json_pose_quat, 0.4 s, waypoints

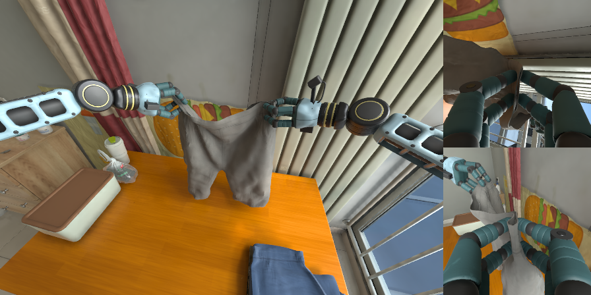R 595 -63 519, 43 88 -21, 90 -44 -1, 0, tips 19 -10 129, 19 4 127, -19 7 128, -19 -8 128. L 604 207 526, 72 -59 -35, 19 -32 93, 0, tips 18 9 129, 19 -7 128, -19 -9 129, -19 7 129. Base. Head 8 40. Camera 139 12 749, 76 11 -64, 14 -99 0
{"right": {"position": [0.595, -0.063, 0.519], "rotation": [0.335, -0.660, -0.409, -0.533], "gripper": 0.000, "thumb": [0.019, -0.010, 0.129], "index": [0.019, 0.004, 0.127], "middle": [-0.019, 0.007, 0.128], "ring": [-0.019, -0.008, 0.128]}, "left": {"position": [0.604, 0.207, 0.526], "rotation": [0.497, 0.764, 0.305, 0.275], "gripper": 0.000, "thumb": [0.018, 0.009, 0.129], "index": [0.019, -0.007, 0.128], "middle": [-0.019, -0.009, 0.129], "ring": [-0.019, 0.007, 0.129]}, "base": [0.000, 0.000, 0.000], "head": [0.138, 0.698]}

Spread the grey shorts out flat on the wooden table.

{"right": {"position": [0.596, -0.072, 0.520], "rotation": [0.336, -0.660, -0.409, -0.533], "thumb": [0.019, 0.008, 0.119], "index": [0.019, -0.018, 0.113], "middle": [-0.019, -0.018, 0.112], "ring": [-0.019, 0.019, 0.111]}, "left": {"position": [0.604, 0.207, 0.527], "rotation": [0.558, 0.697, 0.419, 0.163], "thumb": [0.019, -0.008, 0.120], "index": [0.019, 0.019, 0.112], "middle": [-0.019, 0.019, 0.112], "ring": [-0.019, -0.019, 0.112]}}
